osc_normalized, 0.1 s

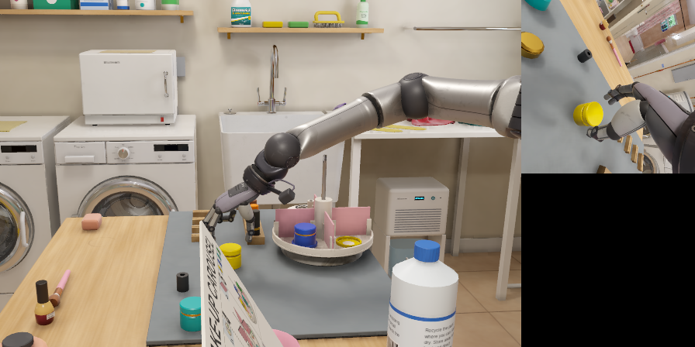R 481 -504 70, -4 -17 -99, 96 -26 1, 57, tips 13 5 105, 20 74 105, 6 74 106, -8 34 55. Base. Camera 835 512 486, -37 -89 -26, -93 38 1

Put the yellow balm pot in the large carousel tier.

[-0.001, -0.003, -0.024, 0.000, 0.000, 0.000, -0.23, 0.000, 0.010, 0.000, 0.000, -0.008, 0.000, 0.005, -0.014, 0.000, 0.000, 0.000, 0.000, 0.000, 0.000, 0.000]
